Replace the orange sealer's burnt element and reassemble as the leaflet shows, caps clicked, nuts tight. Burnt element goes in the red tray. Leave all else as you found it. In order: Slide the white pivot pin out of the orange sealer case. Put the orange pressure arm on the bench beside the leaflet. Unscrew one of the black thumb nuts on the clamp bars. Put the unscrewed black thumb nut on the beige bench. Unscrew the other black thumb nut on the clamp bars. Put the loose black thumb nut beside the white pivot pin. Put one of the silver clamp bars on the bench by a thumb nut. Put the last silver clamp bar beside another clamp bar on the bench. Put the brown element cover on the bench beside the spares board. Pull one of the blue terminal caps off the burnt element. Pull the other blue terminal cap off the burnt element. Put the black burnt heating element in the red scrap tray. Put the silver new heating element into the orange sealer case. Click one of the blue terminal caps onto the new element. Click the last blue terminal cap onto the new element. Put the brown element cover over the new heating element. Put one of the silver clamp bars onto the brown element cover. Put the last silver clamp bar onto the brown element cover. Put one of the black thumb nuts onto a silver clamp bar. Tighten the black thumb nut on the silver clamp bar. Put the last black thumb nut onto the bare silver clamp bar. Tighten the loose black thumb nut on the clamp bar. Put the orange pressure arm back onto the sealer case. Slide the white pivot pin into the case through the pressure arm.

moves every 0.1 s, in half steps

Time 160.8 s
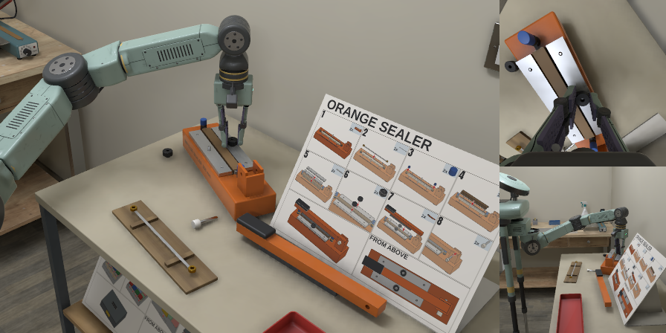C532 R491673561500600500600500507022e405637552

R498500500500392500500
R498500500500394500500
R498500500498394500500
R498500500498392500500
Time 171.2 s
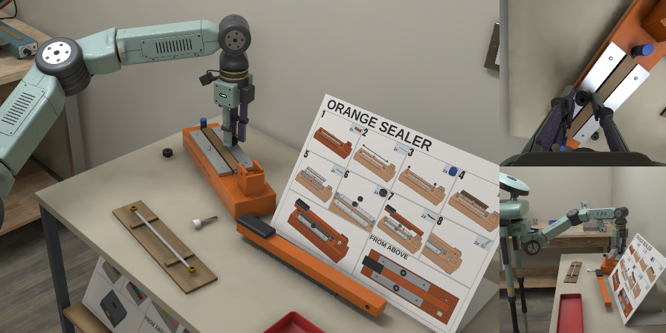C532 R491672561500600500448500414028e403627548

R500500500500608500500
R500500500500606500500
R500500500500606500500
R500500500500606500500
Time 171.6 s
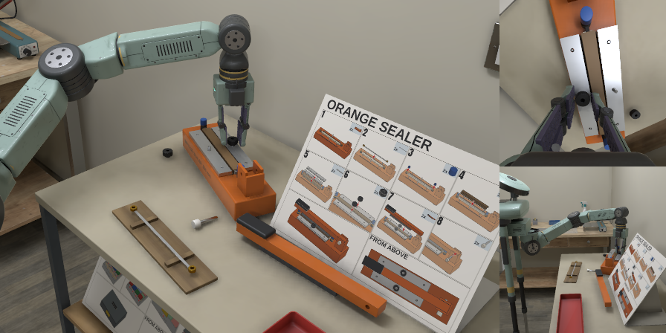C532 R491672561500600500401500489028e404631550

R500500500502606500500
R500500500502608500500
R500500500500608500500
R500500500500606500500
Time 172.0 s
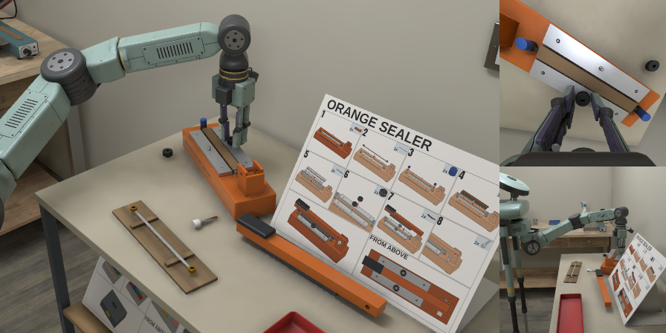C532 R491672561500600500424500566028e404634551

R500500500500608500500
R500502500500608500500
R500500500500608500500
R500500500500608500500
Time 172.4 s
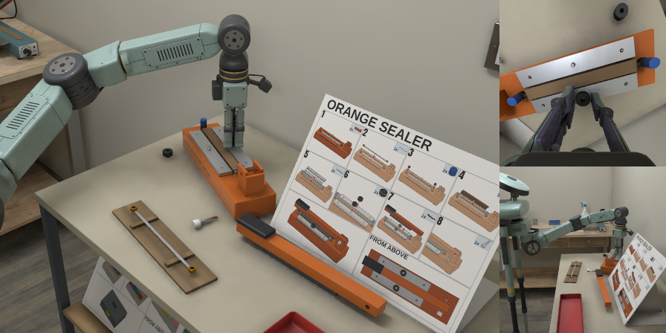C532 R491672561500600500496500600028e405637552

R500500500500606500500
R500500500500608500500
R500500500500608500500
R500500500500608500500
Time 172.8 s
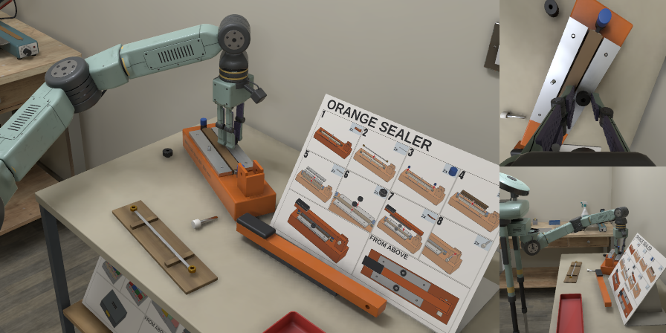C532 R491672561500600500571500571028e406639553

R500500500500606500500
R500500500500606500500e500500500
R500500500500608500500e496492498
R500500500500608500500
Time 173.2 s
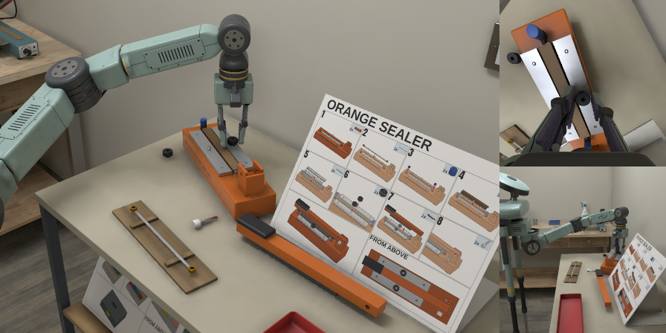C532 R491672561500600500600500497028e406639553

R500500500500608500500
R500502500500608498500
R500500500500608498500
R500500500502606500500
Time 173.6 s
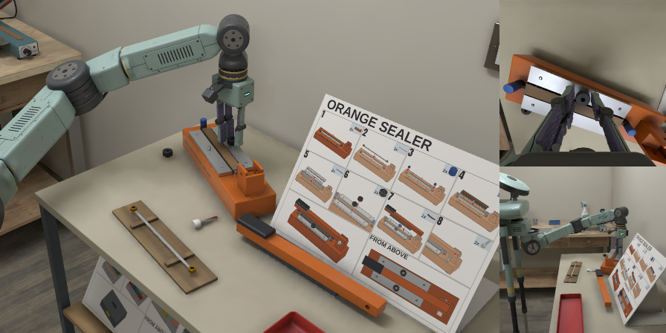C532 R491672561501600500566499425028e406641554

R500500500502602500500
R500500500500582500500
R500500500500554500500
R502500500500526500500
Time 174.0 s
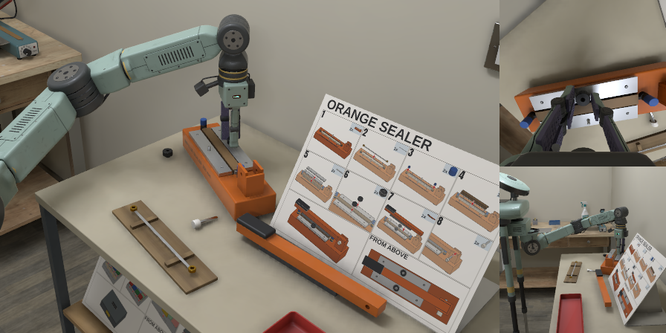C532 R491672561501600500519500402028e406642554

hold
R500500500
R500500500500500500488
hold
R500500500
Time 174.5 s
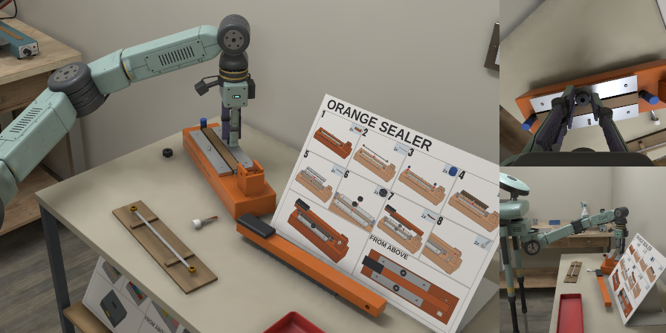C532 R491672561501600500518500402024e407642554

hold
hold
hold
R500500500500500500493
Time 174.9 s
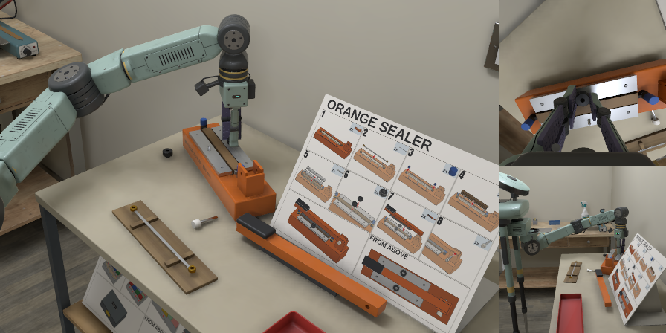C532 R491672561501600500518500402022e406642554

hold
R498500500500500500504
hold
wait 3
R500500500500456502500
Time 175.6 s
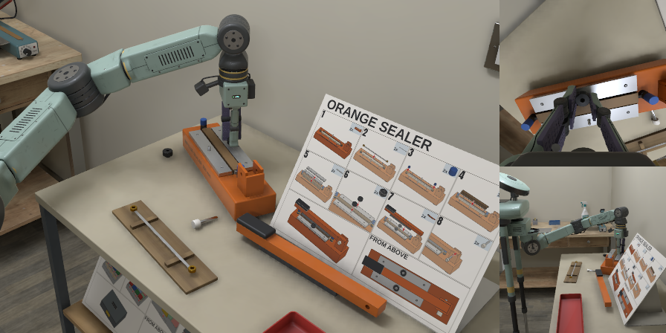C532 R491672561501600500518500402022e406642554

R500500500500412502500
R498500500500396500500
R498500500500398500500
R498500500500398502500
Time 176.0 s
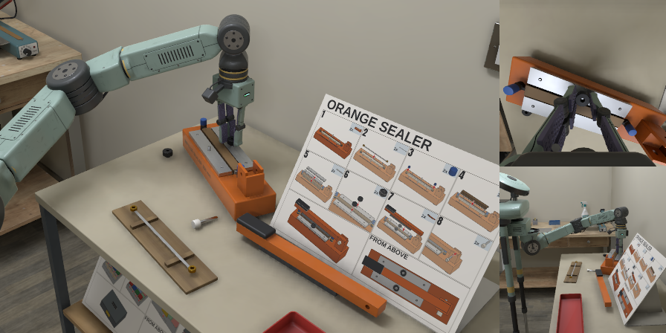C532 R491672561501600500578500437022e406641553

R498500500500396502500
R498500500498396500500
R498500500498396500500
R500500500500396500500
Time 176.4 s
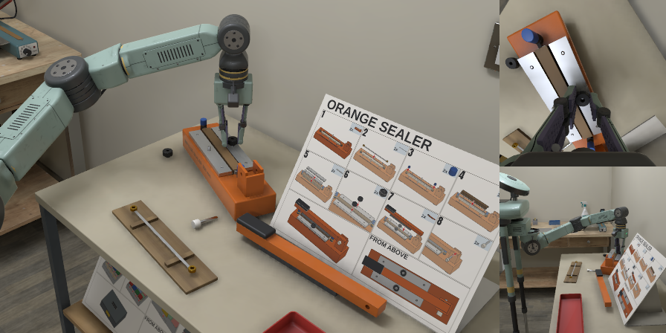C532 R491672561501600500599499511022e405638553

R500500500500396500500
R500500500498396500500
R500500500498396500500
R500500498500396500500
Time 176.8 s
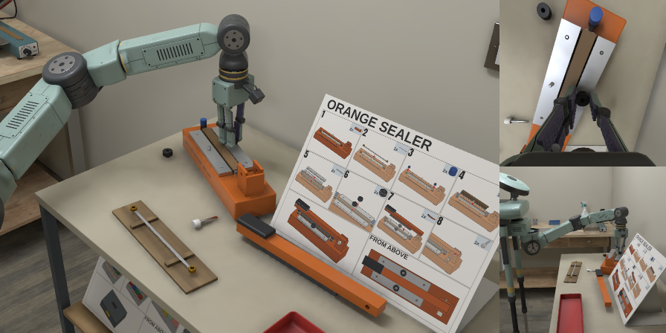C532 R491672561501600500562500579022e404636552

R500498498500398502500
R500498500498398500500
R500498500500400500500
R500498500500422500500
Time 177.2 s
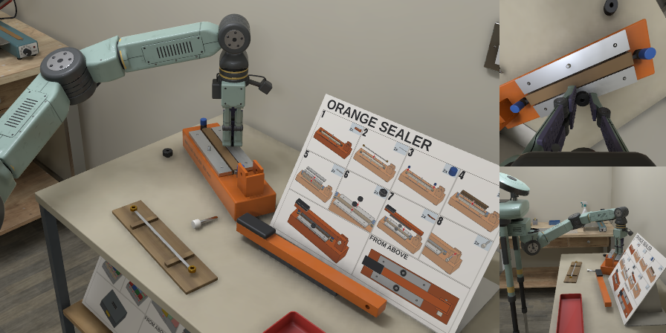C532 R491672561500600500490500600022e404633551

R500498500500448500500
R500498500500472500500
hold
hold
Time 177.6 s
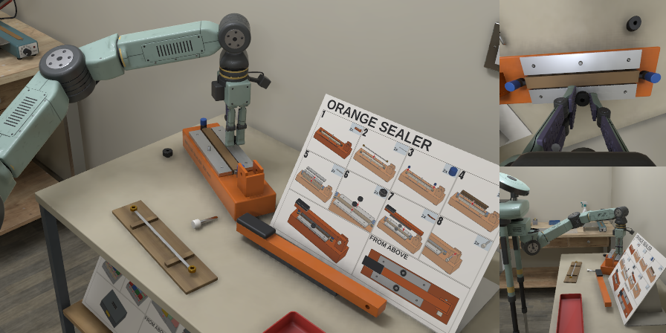C532 R491672561500600500466500594022e404632551

R500484500
R498470498500502500500
R491464487500508500500
R483468473500514500500
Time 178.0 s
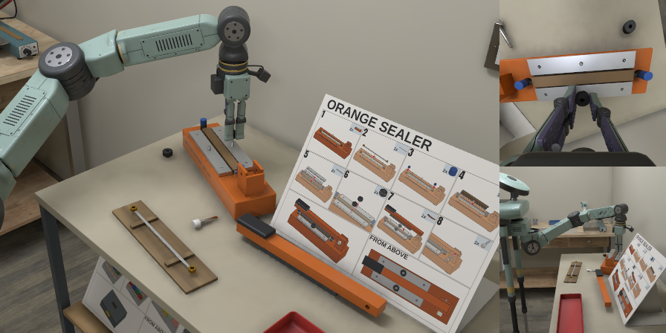C532 R491668561500600500467500594022e404630550

R474484456500524500500
R466502443500532500500
R462512439498534500500
R462514437498534502500
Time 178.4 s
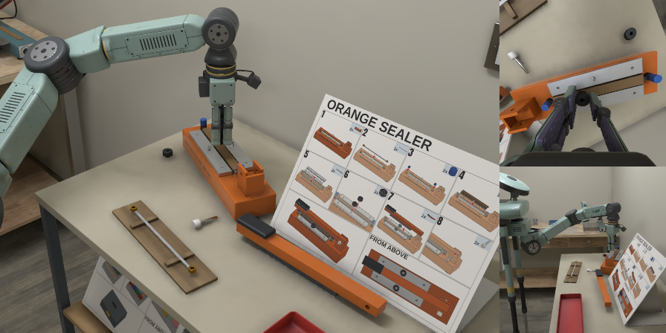C532 R485665550501600501486499599022e396628552

R460518436498536502500
R462522435498534500500
R462532435498536500500
R462540437498534502500
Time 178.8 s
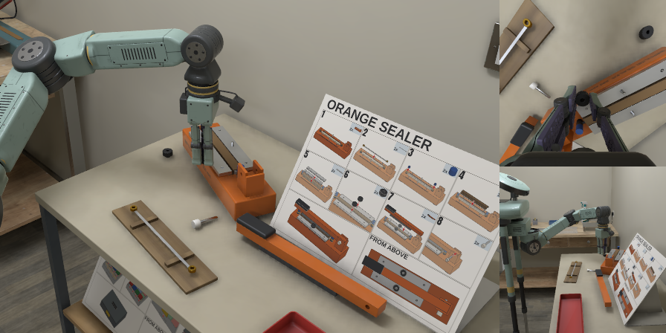C532 R475671534501600501516499599022e389630555

R467554447498530502500
R476562460498522500500
R486560475498514500500
R493550489
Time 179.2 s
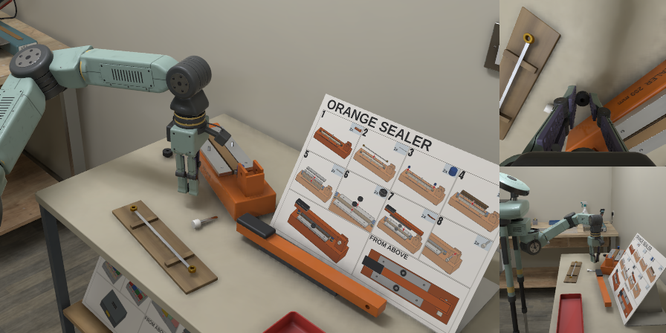C532 R470683525500600500533500594022e386635558

R498536496500502500500
R500524498
R502514500
R502506502500500500512
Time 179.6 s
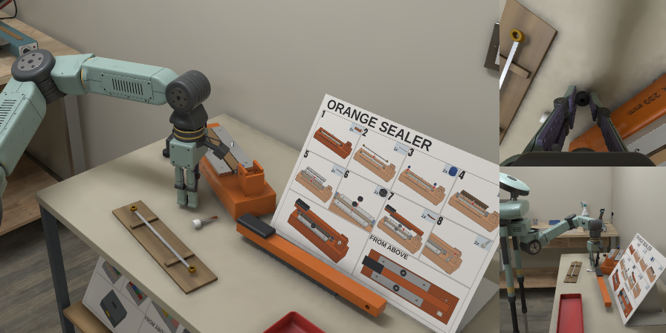C532 R470689525500600500534500594022e386638559

R500502500
hold
hold
hold
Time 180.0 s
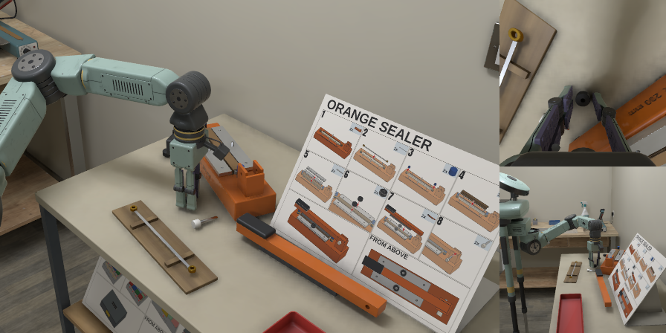C532 R470689525500600500534500594034e386638559

hold
R500480500
R500458502
R505436506500506500500
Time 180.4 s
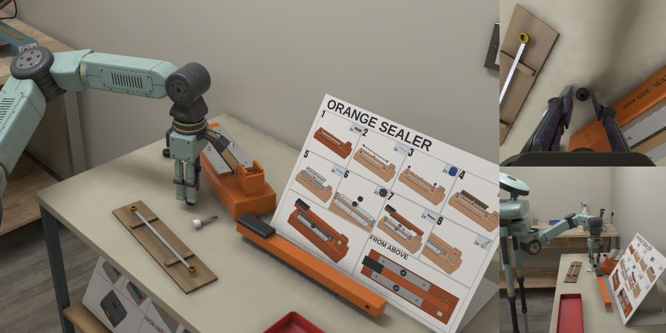C532 R470683525500600500535500594034e386636558

R511424507500512500540
R519432514500520500540
R528446521500530500540
R533470525500534500540
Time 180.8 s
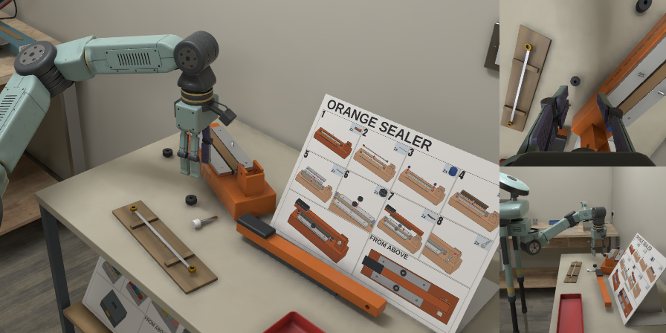C532 R474670528500600499548500588049e390632555

R533486525502534500540
R533498525502534500539
R533504525500534500500
R533508527500532500500
